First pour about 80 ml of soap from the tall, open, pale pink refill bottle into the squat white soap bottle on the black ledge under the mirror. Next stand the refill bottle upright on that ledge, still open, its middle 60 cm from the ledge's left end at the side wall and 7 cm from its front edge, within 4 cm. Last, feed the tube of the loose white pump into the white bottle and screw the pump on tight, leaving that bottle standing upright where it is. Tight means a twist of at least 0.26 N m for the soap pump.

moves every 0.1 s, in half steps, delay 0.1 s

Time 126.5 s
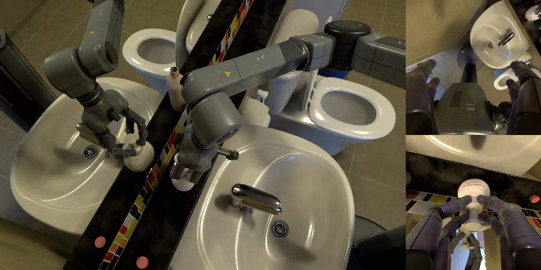C561 R481682330467594508482502402009t522488676i522516678m478519676r478483677e582642391 L577583253500600500463500593151t522588676i522412676m478412676r478588676e654530180

R502548502498506489500
R502550502496510489500
R502552502496518489500
R502552500496526487500
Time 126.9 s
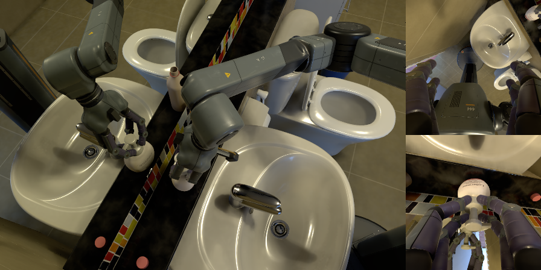C561 R481682330467594509478502402009t522488676i522516678m478519676r478483677e581643391 L577583253499600500463500593151t522588676i522412676m478412676r478588676e654530180

R500552500496530487500t499500500r500509499
R502552500496530489500
R502550500496524489500r500508499
R502550502496518489500r500507500
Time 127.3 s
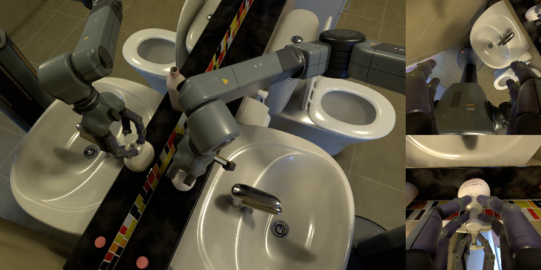C561 R481682329470594515460501409009t522488676i522517678m478519676r478483676e579645388 L577583253499600500463500593151t522588676i522412676m478412676r478588676e654530180

Rt498501499
Rr500506501
R502550502496504489500
hold
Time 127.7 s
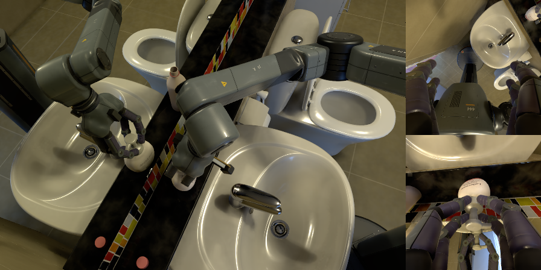C561 R481682329471594516455501411009t522488676i522517678m478519676r478483677e578646386 L577583253499600500463500593151t522588676i522412676m478412676r478588676e654530180

hold
hold
hold
hold
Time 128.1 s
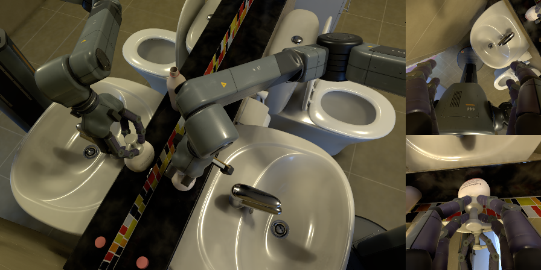C561 R481682329471594517454502411009t522488676i522517678m478519676r478484677e577646386 L577583253499600500463500593151t522588676i522412676m478412676r478588676e654530180

hold
hold
hold
hold
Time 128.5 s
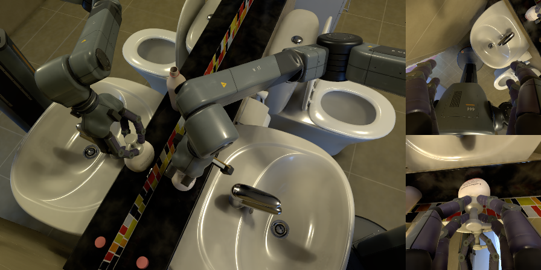C561 R481682329471594517454502411009t522488676i522517678m478519676r478484677e577646386 L577583253499600500463500593151t522588676i522412676m478412676r478588676e654530180

hold
hold
hold
hold
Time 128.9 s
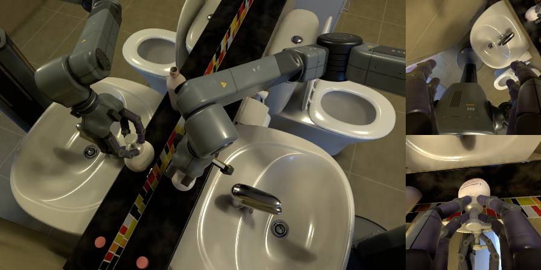C561 R481682329471594517454502411009t522488676i522517678m478519676r478484677e577646386 L577583253499600500463500593151t522588676i522412676m478412676r478588676e654530180

hold
hold
hold
hold
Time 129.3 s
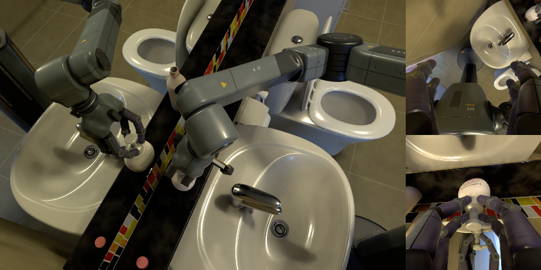C561 R481682329471594517454502411009t522488676i522517678m478519676r478484677e577646386 L577583253499600500463500593151t522588676i522412676m478412676r478588676e654530180

hold
hold
hold
hold
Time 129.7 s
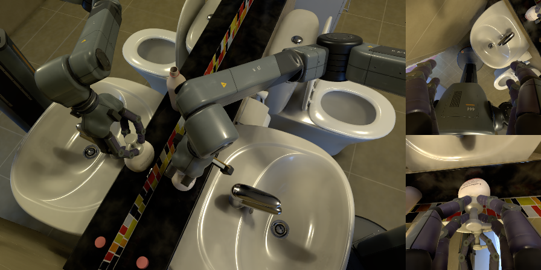C561 R481682329471594517454502411009t522488676i522517678m478519676r478484677e577646386 L577583253499600500463500593151t522588676i522412676m478412676r478588676e654530180

hold
hold
hold
hold
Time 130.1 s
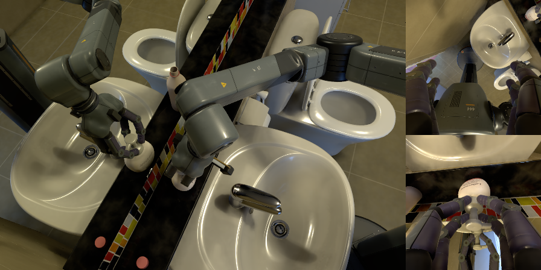C561 R481682329471594517454502411009t522488676i522517678m478519676r478484677e577646386 L577583253499600500463500593151t522588676i522412676m478412676r478588676e654530180

hold
hold
hold
hold
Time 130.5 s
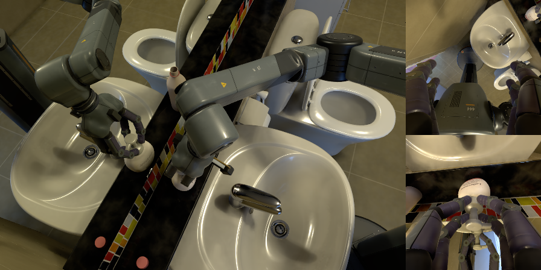C561 R481682329471594517454502411009t522488676i522517678m478519676r478484677e577646386 L577583253499600500463500593151t522588676i522412676m478412676r478588676e654530180

hold
hold
hold
hold
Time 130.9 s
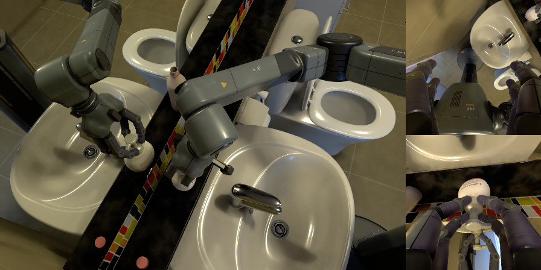C561 R481682329471594517454502411009t522488676i522517678m478519676r478484677e577646386 L577583253499600500463500593151t522588676i522412676m478412676r478588676e654530180

hold
hold
hold
hold
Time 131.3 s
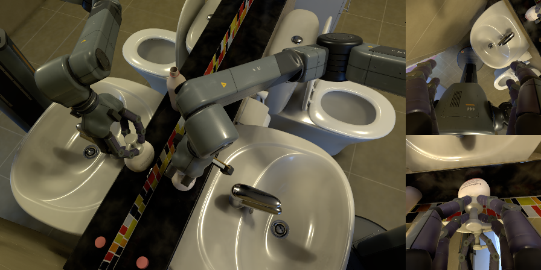C561 R481682329471594517454502411009t522488676i522517678m478519676r478484677e577646386 L577583253499600500463500593151t522588676i522412676m478412676r478588676e654530180

hold
hold
hold
hold
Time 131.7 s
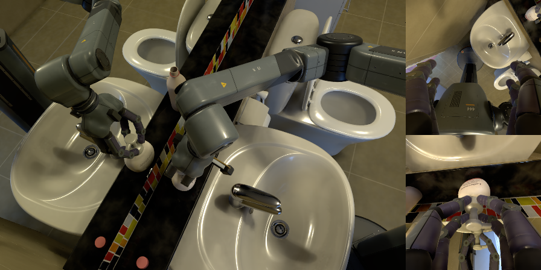C561 R481682329471594517454502411009t522488676i522517678m478519676r478483677e577646386 L577583253499600500463500593151t522588676i522412676m478412676r478588676e654530180

hold
hold
hold
hold
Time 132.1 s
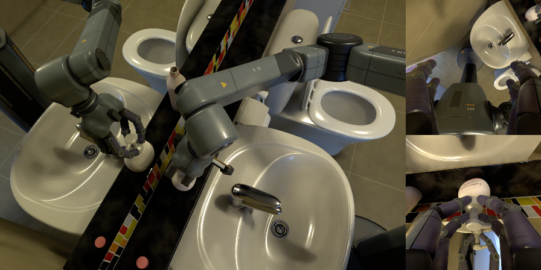C561 R481682329471594517454502411009t522488676i522517678m478519676r478483677e577646386 L577583253499600500463500593151t522588676i522412676m478412676r478588676e654530180

hold
hold
hold
hold
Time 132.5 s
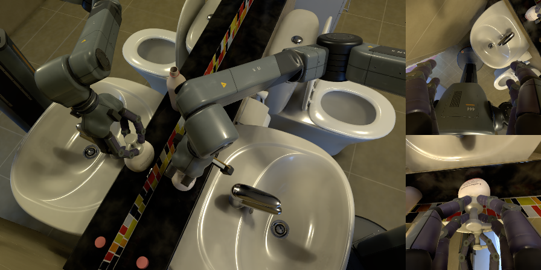C561 R481682329471594517454502411009t522488676i522517678m478519676r478483677e577646386 L577583253499600500463500593151t522588676i522412676m478412676r478588676e654530180

hold
hold
hold
hold
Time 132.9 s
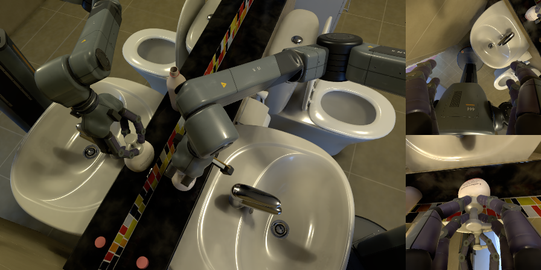C561 R481682329471594517454502411009t522488676i522517678m478519676r478483677e577646386 L577583253499600500463500593151t522588676i522412676m478412676r478588676e654530180

hold
hold
hold
hold
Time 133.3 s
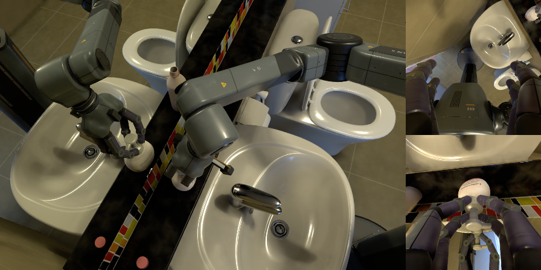C561 R481682329471594517454502411009t522488676i522517678m478519676r478483677e577646386 L577583253499600500463500593151t522588676i522412676m478412676r478588676e654530180

hold
hold
hold
hold
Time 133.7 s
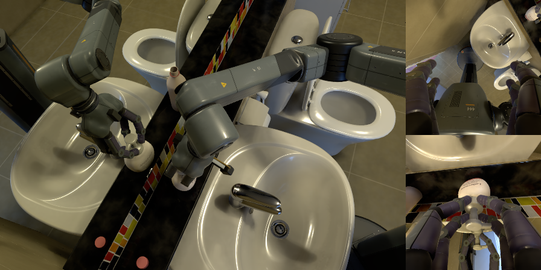C561 R481682329471594517454502411009t522488676i522517678m478519676r478483677e577646386 L577583253499600500463500593151t522588676i522412676m478412676r478588676e654530180

hold
hold
hold
hold
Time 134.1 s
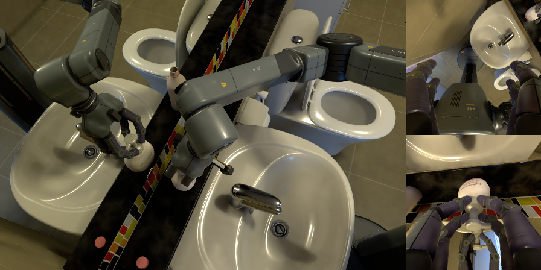C561 R481682329471594517454502411009t522488676i522517678m478519676r478483677e577646386 L577583253499600500463500593151t522588676i522412676m478412676r478588676e654530180

hold
hold
hold
R502552502495506491500
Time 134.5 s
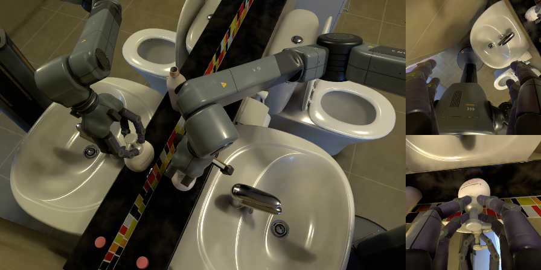C561 R481682329471594517454502411009t522488676i522517678m478519676r478483677e577646386 L577583253499600500463500593151t522588676i522412676m478412676r478588676e654530180

R502552502493512491500
R502552502494520489500
R500552500494526489500
R500552500493528491500
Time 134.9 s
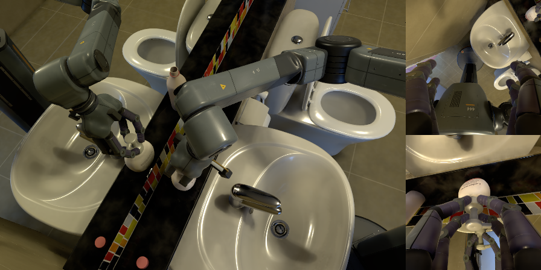C561 R481682329473594519445501416010t522488676i522517678m478520676r478484677e576647385 L578583253499600500463500593151t522588676i522412676m478412676r478588676e654530180

R502552498493526491500
R502552500493522491500
R502552500493518491500
hold
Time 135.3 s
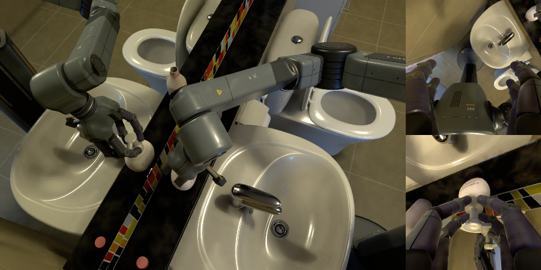C561 R481682329476594523432501426010t522488676i522517678m478520676r478484677e574649381 L577583253499600500463500593151t522588676i522412676m478412676r478588676e654530180

hold
hold
hold
hold
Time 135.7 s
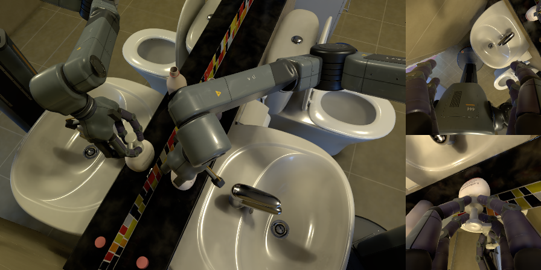C561 R481682329476594524431501428010t522488676i522517678m478520676r478484677e574649381 L577583253499600500463500593151t522588676i522412676m478412676r478588676e654530180

hold
hold
hold
hold
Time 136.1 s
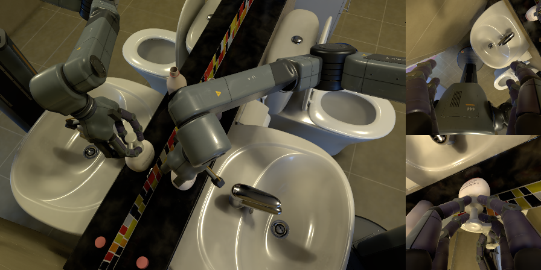C561 R481682329476594524431501428010t522488676i522517678m478520676r478484677e574649381 L577583253499600500462500593151t522588676i522412676m478412676r478588676e654530180

hold
hold
hold
hold
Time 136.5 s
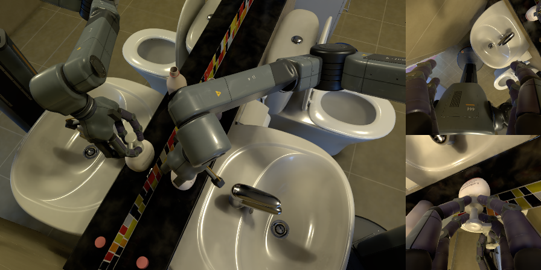C561 R481682329476594524430501428010t522488676i522517678m478520676r478484677e573649381 L577583253499600500462500593151t522588676i522412676m478412676r478588676e654530180

hold
hold
hold
hold
